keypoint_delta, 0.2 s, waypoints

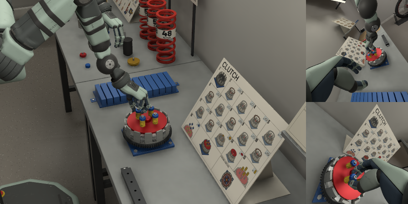R -59 934 1307, -1 100 0, 98 1 -21, 15, tips 12 26 104, 20 53 105, 6 54 105, -9 36 47. L -153 801 1535, 4 97 -26, -76 20 62, 29, tips 13 -18 105, 20 -60 105, 5 -60 106, -8 -34 55. Base. Camera 1054, -1 57 82, 100 1 0

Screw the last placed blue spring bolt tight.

R501500499519499505483499493t500514496i499496498m500495498r500499501 L500500499503499499497501505t500500500i500500500m500500500r500500499 B500500500
